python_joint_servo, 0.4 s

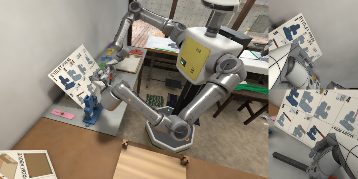R joints 91 71 -112 110 -139 34 -67, 616 -265 69, 9 33 -94, 97 -26 0, 25, tips 15 30 135, 25 71 135, 7 71 135, -11 43 71. L joints 47 23 -19 91 101 -56 66, 677 -44 301, -45 -87 17, -81 48 33, 22, tips 14 -24 134, 16 -78 135, 7 -47 80, -11 -43 72. Torso joints 695. Base. Camera 720 559 712, -27 -67 -69, -95 31 7
right.servo_j([1.592, 1.247, -1.962, 1.921, -2.419, 0.596, -1.172])
right.gripper.move(0.025)
right.move_thumb(0.015, 0.030, 0.135)
right.move_index(0.025, 0.071, 0.135)
right.move_middle(0.007, 0.071, 0.135)
right.move_ring(-0.011, 0.043, 0.071)
left.servo_j([0.820, 0.410, -0.329, 1.588, 1.769, -0.986, 1.158])
left.gripper.move(0.022)
left.move_thumb(0.014, -0.024, 0.134)
left.move_index(0.016, -0.078, 0.135)
left.move_middle(0.007, -0.047, 0.080)
left.move_ring(-0.011, -0.043, 0.072)
torso.move(0.695)
base.move(0.000, 0.000, 0.000)

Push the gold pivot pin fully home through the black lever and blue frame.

right.servo_j([1.549, 1.216, -1.957, 1.903, -2.485, 0.597, -1.117])
right.gripper.move(0.026)
right.move_thumb(0.015, 0.029, 0.135)
right.move_index(0.025, 0.072, 0.136)
right.move_middle(0.007, 0.072, 0.135)
left.servo_j([0.822, 0.410, -0.329, 1.588, 1.768, -0.986, 1.160])
left.move_thumb(0.014, -0.024, 0.135)
left.move_index(0.016, -0.077, 0.135)
torso.move(0.694)
